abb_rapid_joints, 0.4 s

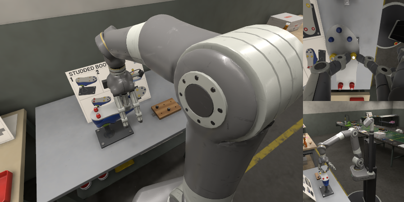R joints -20 3 -1 107 -23 82 164, 479 148 214, 0 0 -100, -98 -21 0, 12, tips 0 -18 175, 30 112 167, 0 17 177, -30 112 166. Torso joints 603. Base. Head -14 46. Camera 18 137 694, 68 -17 -72, -24 -97 0
MoveAbsJ [-20.2,3.4,-0.9,107.2,-23.3,82.2,163.9], vmax, fine, tool0;
g_MoveTo 11.7;
Set_thumb [0.0,-18.4,175.3];
Set_index [30.3,111.8,167.0];
Set_middle [0.0,16.6,177.4];
Set_ring [-30.3,111.6,166.3];
Set_torso [602.9];
Set_base [0.0,0.0,0.0];
Set_head [-14.0,45.8];

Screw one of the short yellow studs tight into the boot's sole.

MoveAbsJ [-20.3,3.3,-1.0,107.0,-23.5,82.5,166.5], vmax, fine, tool0;
g_MoveTo 21.2;
Set_thumb [0.0,-23.7,175.5];
Set_index [30.3,111.6,167.6];
Set_middle [0.0,22.2,177.6];
Set_ring [-30.3,111.5,167.1];
